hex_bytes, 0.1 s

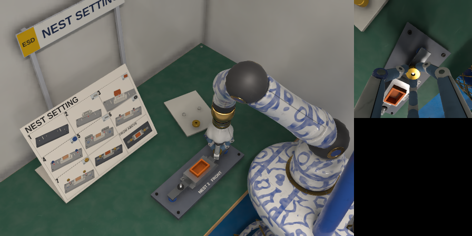R 139 1156 868, -1 100 0, 75 1 -66, 21, tips 0 -18 145, 18 5 146, -16 10 147. Base. Camera 1214, 0 75 66, 100 0 0

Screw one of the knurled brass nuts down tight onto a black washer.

8008008008037FE87DF448008008007F68127FF800800800800800800
